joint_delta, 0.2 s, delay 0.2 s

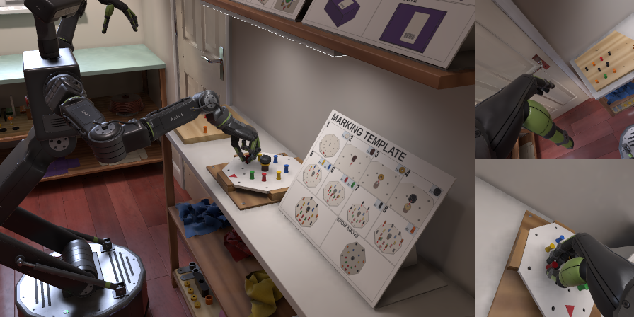R joints 51 77 -41 95 61 -66 32, 519 -497 54, 8 -3 -100, 96 -27 8, 3, tips 15 38 124, 24 58 126, 5 55 125, -10 43 56, -22 42 51. L joints 147 51 -79 118 114 -106 73, 286 176 343, 0 0 -100, -100 0 0, 96, tips 15 12 123, 21 -106 124, 4 -106 125, -13 -107 122, -28 -104 102. Torso joints 325. Base. Camera -25 -1737 685, 35 84 -42, 92 -38 0

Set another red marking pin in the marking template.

R531485510487505460480514t500493500i500505500m500508500r500500504l500500503 B500500500
